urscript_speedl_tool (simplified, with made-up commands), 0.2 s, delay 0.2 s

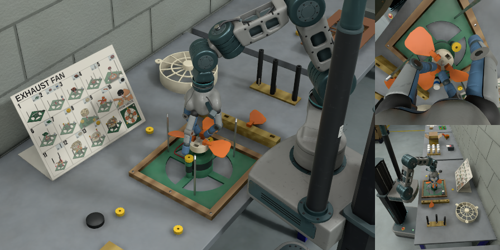R 40 1090 1332, 0 100 0, -86 0 51, 11, tips 0 -15 156, 98 0 155, 0 15 157, -97 0 155. Base. Camera 2024, 0 63 78, 100 0 0

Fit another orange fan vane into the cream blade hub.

speedl(in_tool([0.001, -0.001, 0.030, 0.00, 0.00, 0.00]), a=5)
rq_move(255)
set_thumb([0.000, 0.000, 0.000])
set_index([0.000, 0.000, 0.000])
set_middle([0.000, 0.000, 0.000])
set_ring([0.000, 0.000, 0.000])
set_base([0.000, 0.000, 0.00])
